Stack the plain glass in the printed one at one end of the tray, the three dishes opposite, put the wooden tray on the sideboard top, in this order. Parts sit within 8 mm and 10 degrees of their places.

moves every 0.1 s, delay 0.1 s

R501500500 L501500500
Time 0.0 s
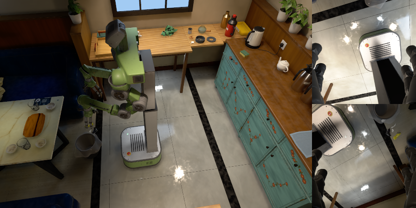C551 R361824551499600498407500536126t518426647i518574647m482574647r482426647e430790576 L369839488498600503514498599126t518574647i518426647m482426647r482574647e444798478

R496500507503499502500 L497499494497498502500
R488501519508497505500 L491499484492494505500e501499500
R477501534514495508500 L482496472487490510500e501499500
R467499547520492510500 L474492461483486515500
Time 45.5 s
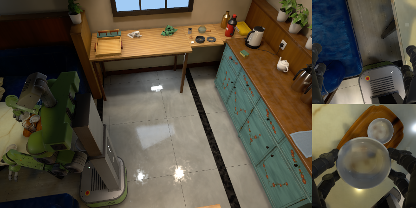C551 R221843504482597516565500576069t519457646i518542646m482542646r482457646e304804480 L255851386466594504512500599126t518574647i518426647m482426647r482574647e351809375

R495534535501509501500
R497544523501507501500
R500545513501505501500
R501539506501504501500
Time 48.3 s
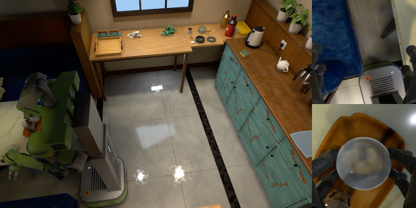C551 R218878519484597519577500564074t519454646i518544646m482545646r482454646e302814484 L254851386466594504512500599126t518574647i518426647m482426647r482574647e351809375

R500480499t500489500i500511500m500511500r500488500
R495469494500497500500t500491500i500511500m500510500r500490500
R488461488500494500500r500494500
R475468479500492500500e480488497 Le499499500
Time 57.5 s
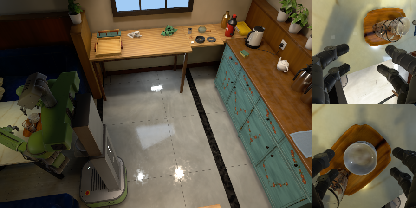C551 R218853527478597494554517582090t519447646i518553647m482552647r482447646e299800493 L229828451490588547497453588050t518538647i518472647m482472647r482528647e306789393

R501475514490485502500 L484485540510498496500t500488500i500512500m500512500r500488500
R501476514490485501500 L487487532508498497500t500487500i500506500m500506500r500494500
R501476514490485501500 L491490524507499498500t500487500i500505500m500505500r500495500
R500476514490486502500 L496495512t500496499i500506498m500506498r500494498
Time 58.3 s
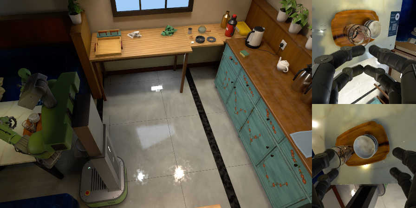C551 R218834538484590459516543589090t519447646i518553647m482552647r482447646e289783512 L223822467494582558492442581007t518515645i518492644m482491644r482509644e297783399

R500477514491486502500 Lt500502501r500507503
R500478512491487502500 Lt500503502m500492503
R501479511493489502500
R501485506496493501500 L502499498
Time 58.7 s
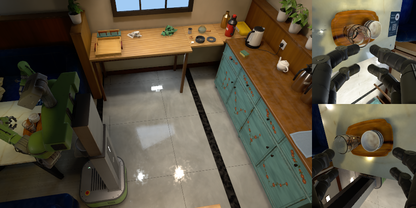C551 R218824544493582443494557582090t519447646i518553647m482552647r482447646e279765527 L223822467494581558492442581015t518516646i518485647m482485646r482515647e297783399

R502493501498497500500
hold
hold
R502498499
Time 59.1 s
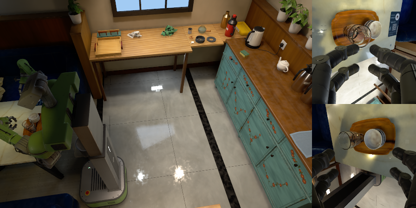C551 R218822545495581441492559581090t519447646i518553647m482552647r482447646e277762529 L223822467494581558492442581015t518516646i518485647m482485647r482515647e297783399

hold
R502499498
R503503497e500506499 L501503499e498503501
R503508497e500511499 L501508499e498508501
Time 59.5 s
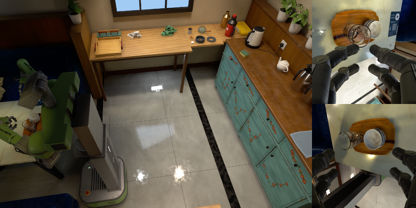C551 R218822545495581441492558581090t519447646i518553647m482552647r482447646e277762529 L223822467494581558492442581015t518516646i518485647m482485647r482515647e297783399

R503514498e500516500 L502514499e498514501
R502518498e499520500 L502519499e498518501
R502523498e499524500 L501523499e498521501
R502524498e499526500 L501524499e498522501
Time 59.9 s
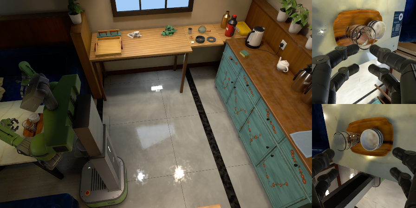C551 R218831545495581441492558581090t519447646i518553647m482552647r482447646e277771529 L223831467494581558492442581015t518516646i518485647m482485647r482515647e297791399

R502523498e500525500 L501523499e498523501
R502521498e500524500 L502522499e498523501
R503521498e500523500 L502521499e498522501
R503520498e500522500 L502520499e498520501
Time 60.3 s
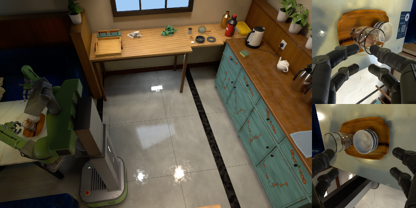C551 R218842545495581441492558581090t519447646i518553647m482552647r482447646e277782529 L223842467494581558492442581015t518516646i518485647m482485647r482515647e297802399

R503518498e500521500 L501519499e498519501
R502517498e500520500 L501518499e498518501
R502517498e499519500 L501517499e498518501
R502518498e500520500 L501518499e498519501
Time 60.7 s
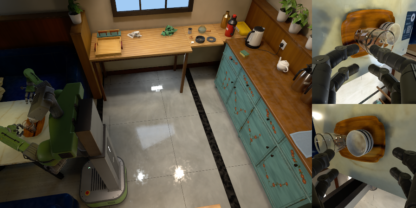C551 R218849545495581441492558581090t519447646i518553647m482552647r482447646e277788529 L223849467494581558492442581015t518516646i518485647m482485647r482515647e297808399

R503519498e500521500 L502519499e498520501
R503517498e500520500 L502518499e498519501
R502516498e500519500 L501517500e498517501
R502517498e499519500 L501518499e498517501
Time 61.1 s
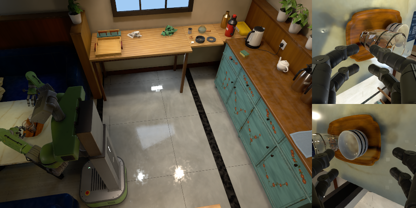C551 R218858545495581441492558581090t519447646i518553647m482552647r482447646e277798529 L223859467494581558492442581015t518516646i518485647m482485647r482515647e297818399

R502517498e500519500 L501517499e498517501
R502516499e500518500 L501516499e498517501
R502517498e500519500 L502517499e498518501
R502516498e500519500 L502517499e499517501
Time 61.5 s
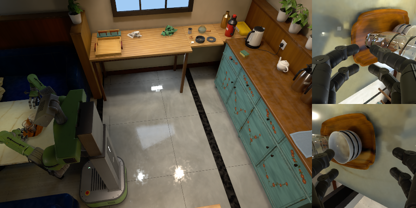C551 R218865545495581441492558581090t519447646i518553647m482552647r482447646e277804529 L223865467494581558492442581015t518516646i518485647m482485647r482515647e297824399

R502513498e500517500 L501514499e498515501
R502508498e500512500 L501508499e497512502
hold
R503499498
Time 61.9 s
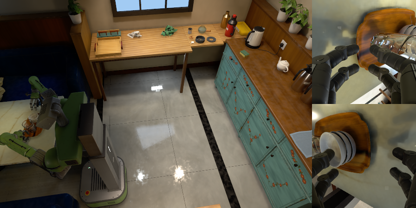C551 R218871545495581441492558581090t519447646i518553647m482552647r482447646e277811529 L223871467494582558492442581015t518516646i518485647m482485647r482515647e297832399

hold
Re499502501 Le498500501
hold
R502500498t500508500i500497500m500497500r500504500 L501501500
R502503497t500513500i500492500m500491500r500509500 L501504501
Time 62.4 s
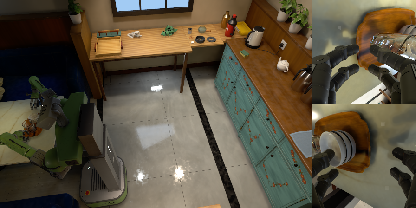C551 R218871545495581441492559581090t519447646i518553647m482552647r482447646e277811529 L223871467494581558492442581015t518516646i518485647m482485647r482515647e297831399

R502506495t500514500i500489500m500488500r500512500 L501507502e497506503
R502507494t500507500i500489500m500488500r500512500 L500509503e496509503
R502507494i500488500m500488500r500512500e500505498 L500511504e496509504
R502507494t500501500i500488500m500488500r500512500e499500499 L499511505e497507504
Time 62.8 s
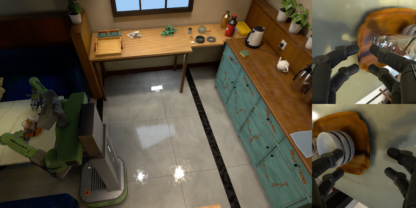C551 R218874543495581441492558581064t519461647i518541647m482540647r482460646e278814528 L223874469494581558492442581015t518516646i518485647m482485647r482515647e296835400

R501507495t500507500i500488500m500488500r500512500 L500512504
R502508495t500512500i500488500m500488500r500512500 L500512504
R502508494t500512500i500487500m500488500r500512500 L501512503
R501507495t500512500i500487500m500488500r500512500 L500510502
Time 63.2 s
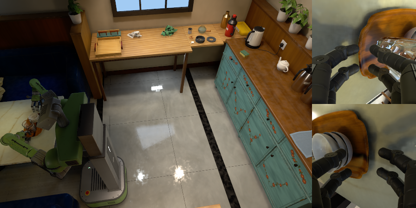C551 R218877542495581441492559581041t519470647i518527647m482526647r482474647e278815527 L222880471494582558492442581015t518516646i518485647m482485647r482515647e295837401

R502507495t500512500i500494500m500494500r500505500 L501509502
R502507496t500505500i500495500m500495500r500505500 L501507502
R502508496t500505500 L501505503
R502508496t500503499i500494498m500495498r500505499 L501503504
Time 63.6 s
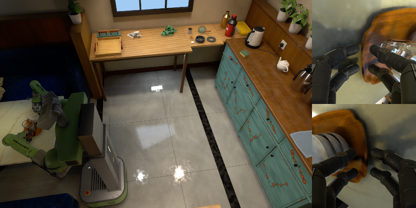C551 R218881541495581441492558581020t519481647i518517647m482517647r482483647e278818526 L222884472494581558492442581015t518516646i518485647m482485647r482515647e295838402

R502507495t500507497i500489496m500490496r500509496 L501502505
R502504493t500501499i500498499m500498499r500502499 L501501504
R503503491t500500501i500503501m500503501r500498501 L501501502
R503501492m500506502 L501501503
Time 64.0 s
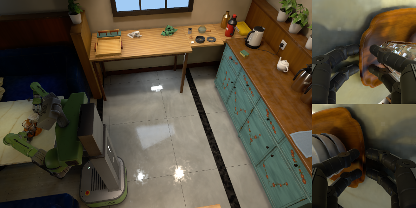C551 R218884538495581441492558581009t519486645i518511645m482512645r482488645e279820524 L222884474494582558492442581015t518516646i518484647m482485646r482515647e295838403

R502500494 L501501503
R502501495i500502501m500502502 L501501503
Li500501500
hold
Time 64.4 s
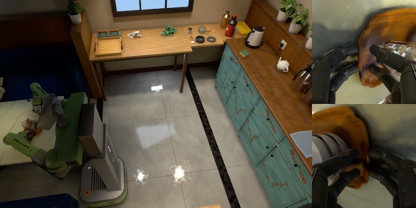C551 R218884537495581442492558581016t519485646i518516647m482516646r482485646e279821523 L221884474494582557492442581017t518516646i518483647m482483647r482515647e294837403

Ri500499500 Li500502500
Rt500503500m500501501r500503500 Lt500497500i500501500m500501500r500497500
Rt500505500r500504500 Lt500495500m500501500r500495500
Rm500501500r500504500 Li500501500m500500501r500495500
Rt500505500r500504500 Lt500495500i500501500m500500501r500495500
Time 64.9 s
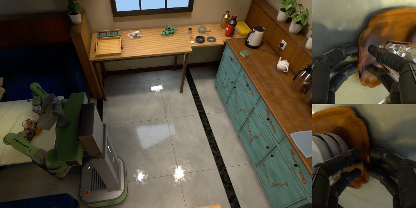C551 R218884537495581442492558581013t519488647i518517647m482516646r482488646e279821523 L221884474494582557492442581013t518512646i518483647m482483646r482512647e294837403

Rt500505500r500504500 Lt500496500i500501500m500501500r500495500
Rt500505500r500504500 Lt500496500i500501500m500501500r500495500
Rt500504500m500502501r500505500 Lt500496500m500501500r500495500
Rt500501500i500497499m500500501r500501500 Lt500498499i500505499m500506499r500495498
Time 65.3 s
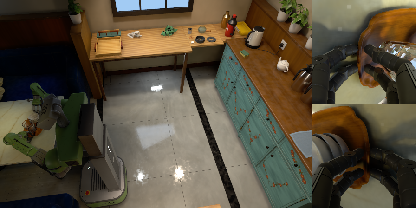C551 R218884537495581442492558581007t519494647i518517647m482517646r482492646e279821523 L221884474494582557492442581008t518507646i518483646m482483647r482507647e294837404

Rt500505497i500488496m500492498r500508496 Lt500492495i500516494m500516494r500487492
Rt500512493i500477490m500481493r500518490 Lt500485491i500526488m500526488r500478486
Rt500518489i500468483m500471486r500526483 Lt500483490i500530484m500531484r500474482
Rt500517489m500472485r500525483 Lm500530484
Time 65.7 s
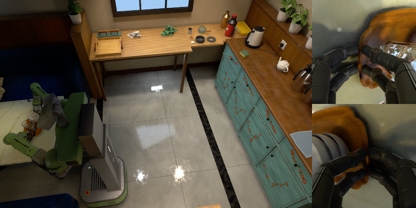C551 R218884537495581442492558581000t519498644i518514646m482514645r482497644e279822523 L221885474494582557492443581001t518502644i518486645m482486645r482502644e294837403

Lt500485491
Rt500511493i500473486m500471484r500525483 Lr500475484
R501501496500499500500i500474487
Rt500513493i500475488m500472485r500525484
Rt500513492i500475487
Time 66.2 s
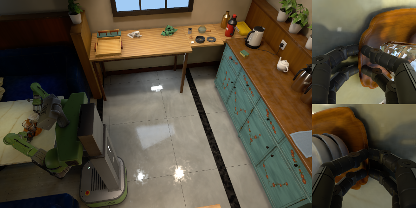C551 R218884537494581442492558581000t519501643i518511645m482514645r482497644e280822523 L221885474494582557492442581000t518502644i518486645m482486645r482502644e294838403

Rt500509495i500481492m500479491r500518490 L501499501
R502501494t500503499i500494498m500494498r500506498e499505498 L501499500
R502501493t500499500i500500499m500501500r500499500e501508497 L502499498
R502502491t500498500i500501500r500498500e500508496 L502499496
R503502489t500497500i500501500m500501499e500509495 L502499494
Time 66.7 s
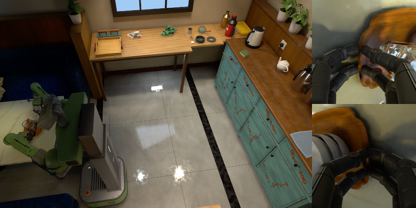C551 R218884537494581442492558581000t519501643i518513645m482516646r482497645e280823523 L222885474494582557492442581000t518502644i518486645m482486645r482502644e295838403

R503502489t500497501i500502501m500502500r500497500e501509495 L502499491
R503502490t500496500i500503500m500503500r500497500e500509496 L503499490
R503501492499499498500r500497500e498504498 L503499490
R503499494500498497500i500502500m500504501e493500500 L502499490
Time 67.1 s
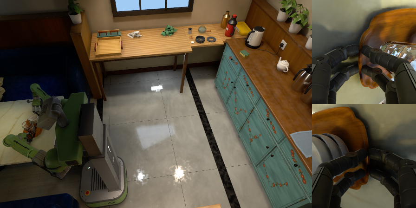C551 R219884534495581442492558581002t519497643i518515645m482516644r482493645e281826520 L222885470494581558492442581000t518503644i518486645m482487645r482503644e296839401

R502497496500497496500i500500501m500504501e492494502 L502499490
R501495497500496495500i500498500m500505501e489490503 L502499491
R502495497500497495500i500496500m500503501 L502499492
R502496497501498497500t500494502i500497500m500500501r500495501 L502499494
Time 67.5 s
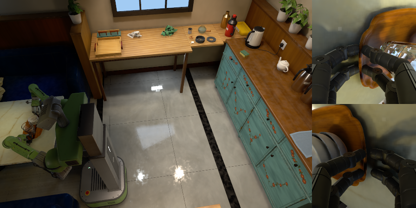C551 R219883533503581442492558581004t519496642i518515645m482520645r482492645e277823521 L223885467494581558492442581000t518503644i518486645m482487645r482503644e297841399

Rt500492503i500499501m500498501r500494501
R502498499500499500500t500492503i500501501r500494501
Rt500494502i500502501m500497500r500496501 L501499498
Rm500496500
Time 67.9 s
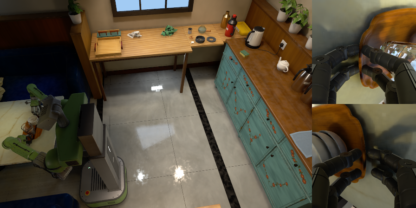C551 R219883532505581442492558581010t519488645i518514646m482519646r482487646e276822521 L223885466494581558492442581000t518503644i518486645m482487645r482503645e297841399

R502499498i500501501
R501501498
R501503497
R501503496
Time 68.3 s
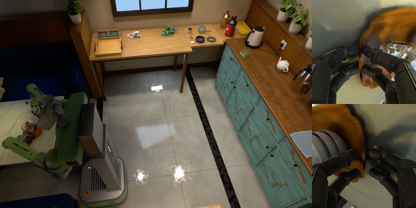C551 R219883532506581442492558581014t519485646i518515647m482516646r482485646e276823521 L223885466494581558492442581000t518503644i518486645m482487645r482503644e297841399

R502502494
R502501492
R503500491i500501500
R503500492m500501501
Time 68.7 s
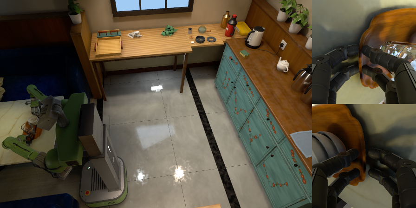C551 R219884531505581442492558581013t519485646i518514646m482515646r482485646e276824520 L223885466494581558492442581000t518503644i518486645m482487645r482503644e297841399

R502500493
Rm500501501
R502501496i500501501
hold
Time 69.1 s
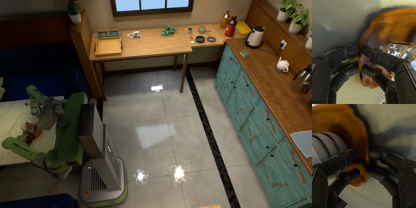C551 R219884529505582442492558581015t519485646i518516647m482516647r482485646e277824518 L223885466494581558492442581000t518503644i518486645m482487645r482503644e297841399

hold
Rt500502500r500502500 Lt501486492
Rt500504500r500504500
hold
Rt500504500r500504500
Rt500504500r500504500
Rt500504500r500504500
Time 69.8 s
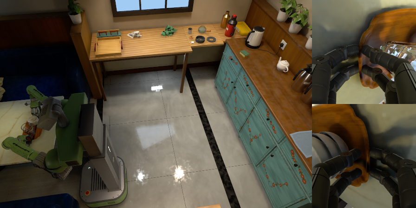C551 R219884529505582442492558581010t519490646i518516647m482516647r482489646e277824518 L223885466494581558492442581000t519503644i518486645m482487645r482503644e297841399

Rt500504500r500504500
Rt500504500r500504500
Rt500501500i500495499m500496499r500503499
Rt500507496i500485494m500485494r500512494
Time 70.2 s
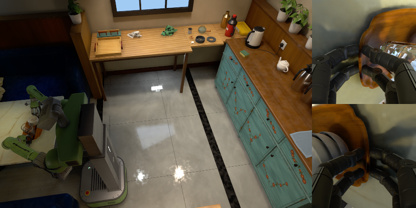C551 R219884529505582442492558581005t519495646i518516647m482516647r482494646e277824518 L223885466494581558492442581000t519503644i518486645m482487645r482503644e297841399

Rt499514492i500474488m500474488r500522487
Rt499518488i500469483m500469483r500526482
Rt500517489m500470484r500525483
Rt500516490i500471484r500525484
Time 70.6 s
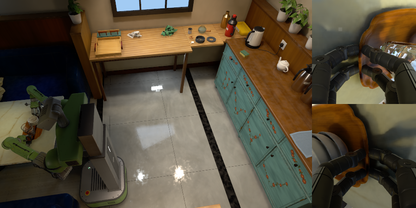C551 R219885529506581442492558581000t518497644i518513646m482513645r482497644e277824518 L223885466494581558492442581000t519503644i518486645m482487645r482503644e297841399

hold
R501498497 L501498500
R501494497 L501494500
R501490497 L501490501
R501488498 L501487501
R502489497 L502488501
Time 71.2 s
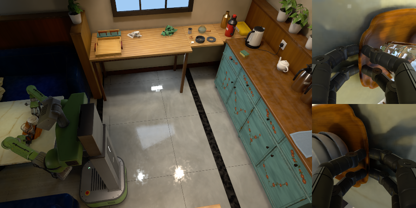C551 R219883529506581442492558581000t518497644i518513646m482513645r482497644e277823518 L223884466494582557492442581000t519503644i518486645m482486645r482503644e297840398

R502492497 L502491500
hold
hold
L501497501
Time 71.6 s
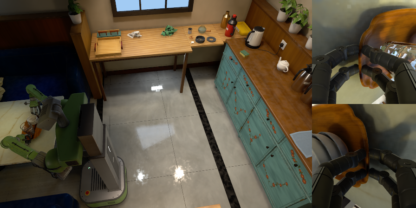C551 R219881529506581442492558581000t518497644i518513646m482513645r482497644e278822518 L223881466494582557492442581000t519503644i518486645m482487645r482503644e297839399

R501495498 L501494501
R501489498e499503499 L501488501e498490501
R501484497e499498499 L501483501e498486501
R501484497e499491499 L502483501e498487501
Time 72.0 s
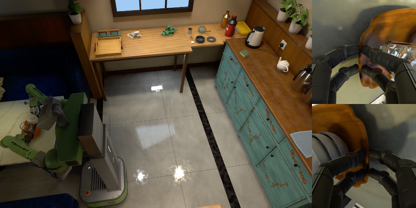C551 R219878529506581442492558581000t518497644i518513646m482513645r482497644e278822518 L223878466494582557492442581000t519503644i518486645m482486645r482503644e297836399

R501485497e498489500 L501485501e498488501
R501488497e498491500 L501487501e498489501
R501489498e498492500 L501488501e498489501
R501489498e499492500 L501488501e498489501
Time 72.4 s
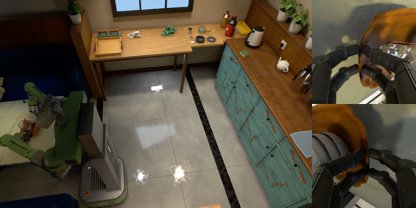C551 R219874529506581442492558581000t518497644i518513646m482513645r482497644e278819518 L223874466494582557492442581000t519503644i518486645m482486645r482503644e297833399

R501488497e499491499 L501487500e498489501
R501488497t500515491i500470483m500470483r500524485e499491499 L501487500e498489501
R502488497e499491500 L502487500e498489501
R502488498e499491500 L502487501e498489501
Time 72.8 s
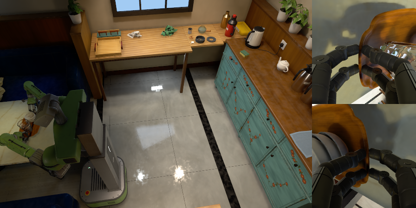C551 R219870529506581442492558581000t518497644i518513645m482513645r482497644e278815518 L223871466494582558492442581000t519503644i518486645m482486645r482503644e297829399

R501487498e498490500 L501486501i500529484m500530483r500475484e498489501
R501487498e498490500 L501486501e498489501
R501487497e498491499 L501486500e498489501
R501489497e499492499 L501488500e498489501
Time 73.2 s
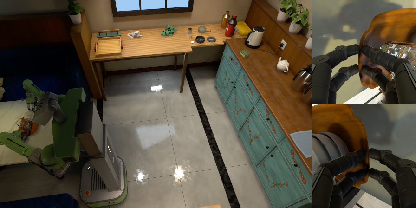C551 R219866529506581442492558581000t518497644i518513645m482513645r482497644e278810518 L223866466494582558492442581000t519503644i518486645m482487645r482503644e297825399

R501489497e498492500 L501488501e498489501
R501488497e499491500 L501487501e498489501
R501488498e499491500 L501486501e498489501
R502488497e499491500 L502487501e498490501
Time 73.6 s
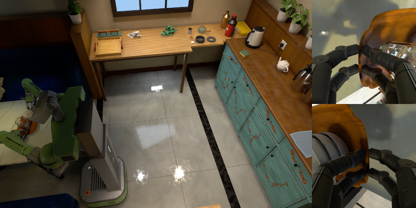C551 R219862529506581442492558581000t518497644i518513645m482513645r482497644e278807518 L223862466494582557492442581000t519503644i518486645m482487645r482503644e297821399

R502488497e499492500 L502488501e498490501
R501489497e498492500 L501488500e498490501
R501490497e498493500 L501488500e498490501
R501489497e498492500 L501488501e498490501
